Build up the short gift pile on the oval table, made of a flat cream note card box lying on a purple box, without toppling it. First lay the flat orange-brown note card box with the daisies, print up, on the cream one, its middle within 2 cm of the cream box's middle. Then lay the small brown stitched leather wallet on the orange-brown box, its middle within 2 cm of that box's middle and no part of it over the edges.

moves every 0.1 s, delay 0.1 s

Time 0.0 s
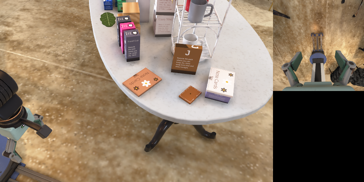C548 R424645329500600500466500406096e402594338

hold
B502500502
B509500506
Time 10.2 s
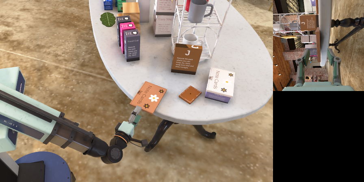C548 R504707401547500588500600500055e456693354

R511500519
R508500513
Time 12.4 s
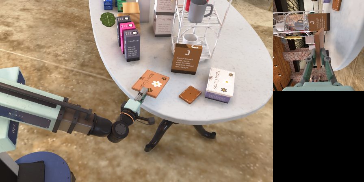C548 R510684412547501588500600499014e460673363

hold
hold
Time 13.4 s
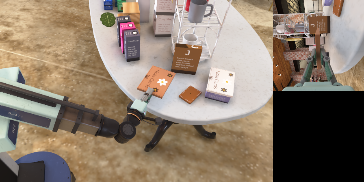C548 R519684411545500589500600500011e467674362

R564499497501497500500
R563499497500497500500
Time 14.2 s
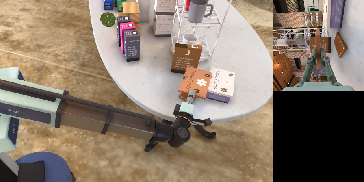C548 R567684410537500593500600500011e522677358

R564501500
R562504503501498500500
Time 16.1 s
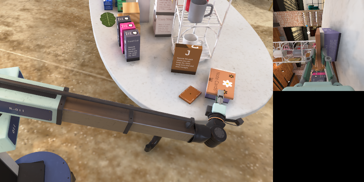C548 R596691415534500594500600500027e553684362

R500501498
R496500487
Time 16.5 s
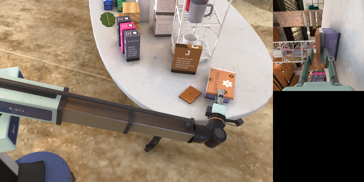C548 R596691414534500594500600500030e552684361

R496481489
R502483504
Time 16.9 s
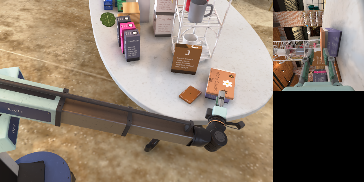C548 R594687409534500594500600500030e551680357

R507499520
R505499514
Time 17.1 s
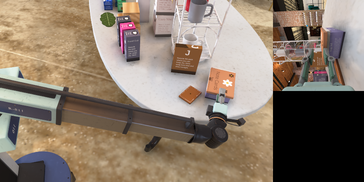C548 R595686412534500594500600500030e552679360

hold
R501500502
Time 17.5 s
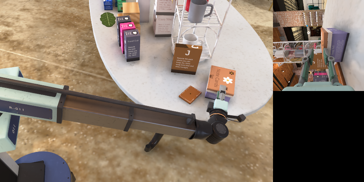C548 R596686416534500594500600500030e553679363

R493494489496498499503
R487489480492496498508
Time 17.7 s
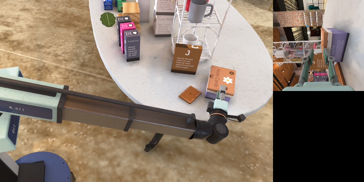C548 R596686416534500594500600500030e553679363

R483490482487493497500
R485497495484491496512
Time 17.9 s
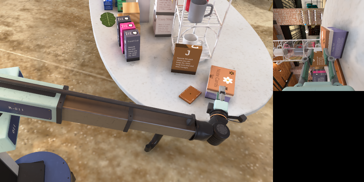C548 R594683412531505595502600494035e552676360

R488502505481489496500
R489503508480489496505
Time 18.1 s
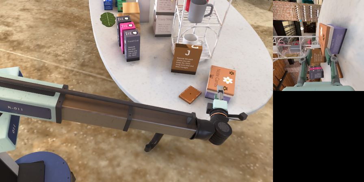C548 R590683412524517596506598481042e552669359

R488504509480489496500
R488504509481489495505
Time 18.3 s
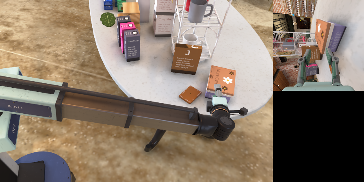C548 R588684413518528594510595469047e553663361

R488504510481489495500
R489503509480489495505
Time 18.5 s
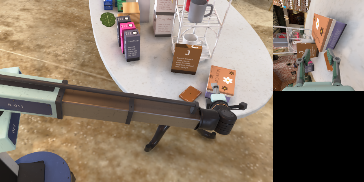C548 R587685415514536592514592462053e554661362

R489504509480489496500
R489504508480489496505
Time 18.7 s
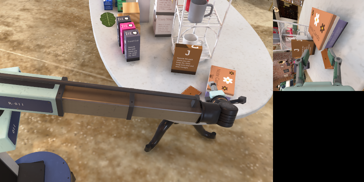C548 R584685417508550586521584450058e555654368

R489504509481489496500
R489504508480489496504
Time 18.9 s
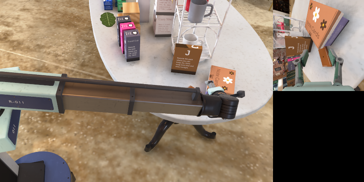C548 R582686418504559580526577442063e555650372

R489503508480489495500
R489503509480489495505
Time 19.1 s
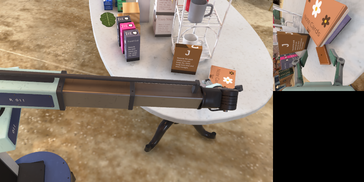C548 R581687419501566575531571436067e555648374

R489504508481489495500
R490503509481490496505
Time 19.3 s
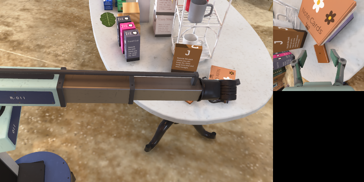C548 R579687421499575566538562431072e555644380

R490503508480490496500
R489503508480489496505
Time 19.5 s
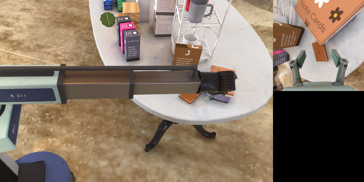C548 R577688422497582557543552427077e554640386

R489504508480489496500
R490503508481489495505
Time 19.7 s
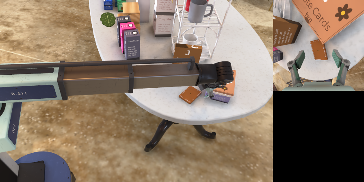C548 R575689424496589546550542424083e553638393

R490504508480489495500
R489504508480489495508
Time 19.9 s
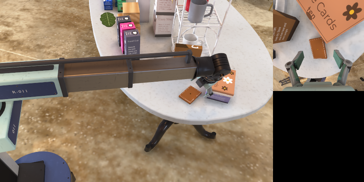C548 R573689425496594535556531423088e552636399

R489506508480489496500
R490508507481490496500
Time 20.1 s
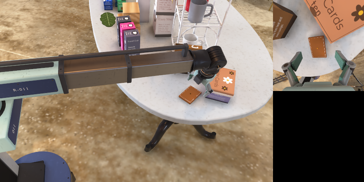C548 R571690427497597523562520424096e549634407

R491517507483491496500
R493525506486492497500
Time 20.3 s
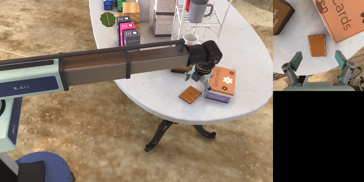C548 R569692428498600508568507427096e546635417

R495522504491495498500
hold
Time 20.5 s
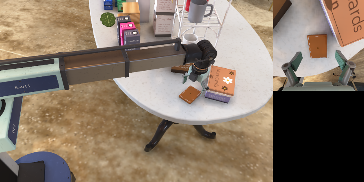C548 R568696429499600502571502429096e545637420

hold
hold
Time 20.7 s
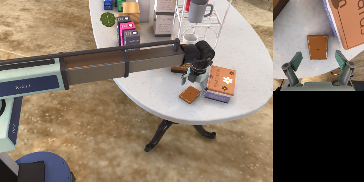C548 R568698429500600500571500430096e544640422

R500500500500500500500
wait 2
R500508500
R500515500
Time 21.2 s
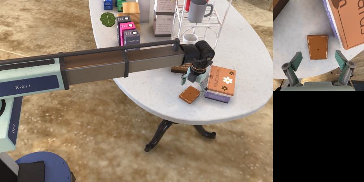C548 R568698429500600500571500430096e544640422

R500520500
R500519500
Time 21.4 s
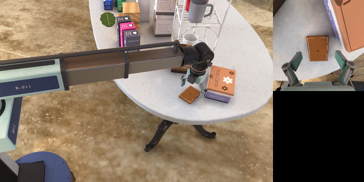C548 R568701429500600500571500430096e544642422

R499513500
hold
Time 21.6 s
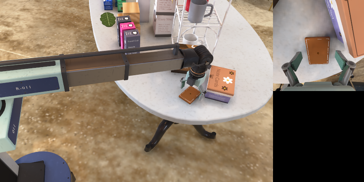C548 R568705429500600500571500430096e544646422

R500502500
R500500500500500500464
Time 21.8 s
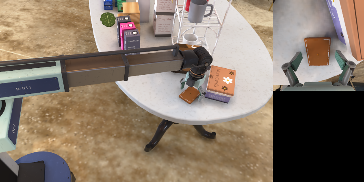C548 R568705429500600500571500430096e544646422

hold
hold
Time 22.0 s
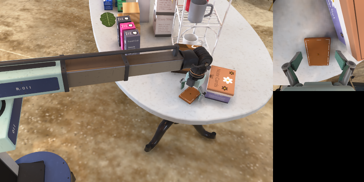C548 R568705429500600500571500430095e544646422

hold
hold
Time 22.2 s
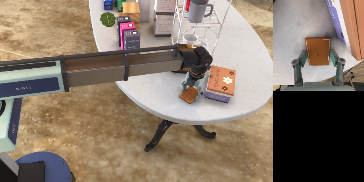C548 R568705429500600500571500430069e544646422

hold
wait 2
R500481500500497500500
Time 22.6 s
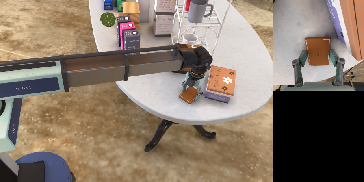C548 R568705429500600500571500430069e544646422

R500461500500494500500
R501445500500492500500
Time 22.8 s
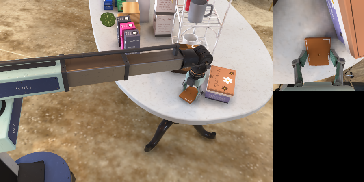C548 R568702429500600500573500431069e544645422

R504443501500491500500
R516452505500490500500
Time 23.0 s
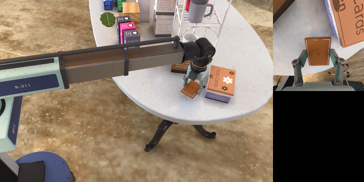C548 R568692429500600500576500435069e544637422

R530464509500488500500
R544481513500487500500
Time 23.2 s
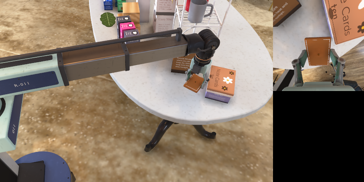C548 R572682430500600500581500442069e548626423

R552494515500486500500
R554501516500487500500
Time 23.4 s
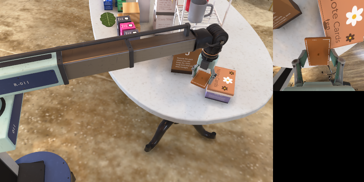C548 R581680433500600500586500449069e558624426

R555504516500487500500
R555504516500487500500
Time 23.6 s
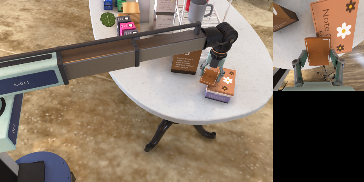C548 R589681435500600500589501454069e563624427

R552504515500488499500
R536503511500492499500
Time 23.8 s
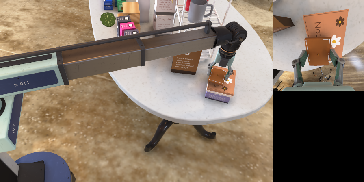C548 R601682439499600500593501463069e577625432

hold
hold
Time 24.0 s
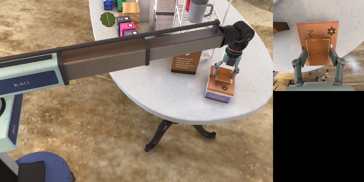C548 R605682440500600500594500466069e580625432

R500499500
hold
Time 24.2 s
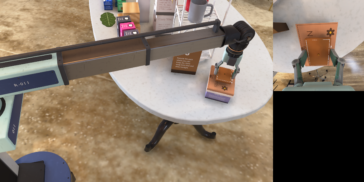C548 R605682440500600500594500466069e581626433

hold
R500504500
R500509500
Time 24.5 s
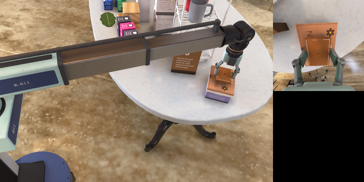C548 R605682440500600500594500466069e581625433

R500513500
R500513500
